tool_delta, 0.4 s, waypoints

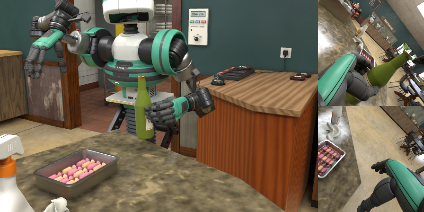R -348 175 1080, 0 100 0, -51 0 -86, 96, tips 15 -12 123, 21 106 124, 4 106 125, -13 107 122, -28 104 102. L -33 302 1111, -99 12 6, 6 -1 100, 45, tips 12 -20 124, 21 -80 125, 3 -79 125, -12 -77 121, -27 -76 109. Camera 454, 0 26 97, 100 0 0

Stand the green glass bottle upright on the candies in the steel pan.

R499500500 L509500499500501500485t509456481i500531492m501519495r500506500l500505500
